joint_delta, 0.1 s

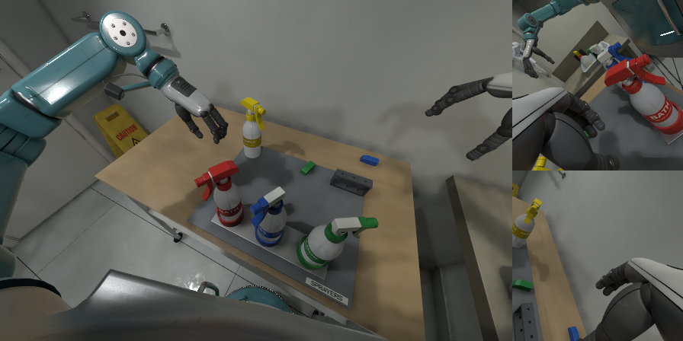R joints -14 104 39 122 95 -50 20, 475 -299 1132, 19 9 -98, 89 42 21, 90, tips 15 -6 125, 21 99 126, 4 99 126. L joints 82 55 -59 99 118 -83 -58, 455 201 1052, 5 -11 -99, 20 98 -10, 38, tips 15 -20 125, 21 -74 126, 4 -73 125. Torso joints 287. Base. Camera 150 15 1336, 61 12 -78, 20 -98 0

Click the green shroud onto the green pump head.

R553494476511510484501501t500499500i500501500m500500500 L485499545519488483521501t500500500i499500500m500500500 T474 B500500500
